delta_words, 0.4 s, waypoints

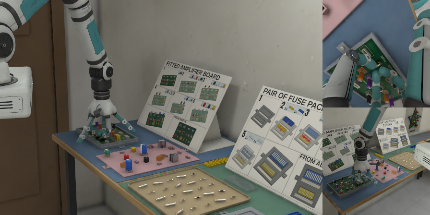R -217 625 1825, -1 100 0, -53 -1 85, 11, tips 0 -13 133, 109 -36 133, 8 11 133, -8 11 133, -112 -36 130. Base. Camera 650, 0 27 96, 100 0 0

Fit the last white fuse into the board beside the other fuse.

R left 4 up 2 away 3 close 11t500510501i504499496m495492502r506492502l501500501 B500500500
